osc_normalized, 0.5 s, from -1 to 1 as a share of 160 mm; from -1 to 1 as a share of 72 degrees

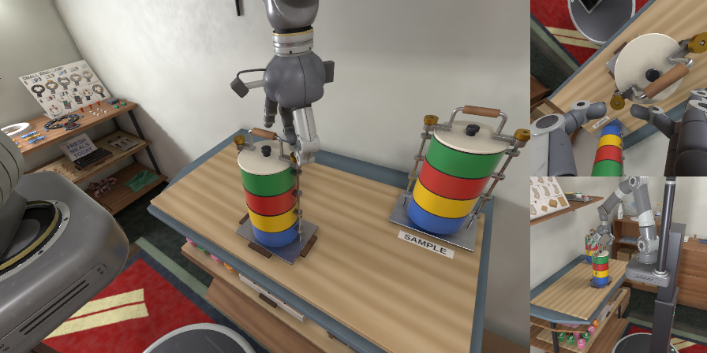R 466 -186 314, 0 1 -100, 67 74 0, 36, tips 0 -31 158, 30 119 162, 0 28 160, -30 124 157. Base. Camera 115 -411 582, 58 52 -62, 60 -79 -11

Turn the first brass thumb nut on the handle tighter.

[0.002, -0.004, -0.080, 0.000, 0.000, 0.000, 0.59, 0.000, 0.024, 0.000, 0.000, 0.013, -0.011, 0.000, -0.021, 0.003, 0.000, 0.000, 0.000, 0.000, 0.000, 0.000]
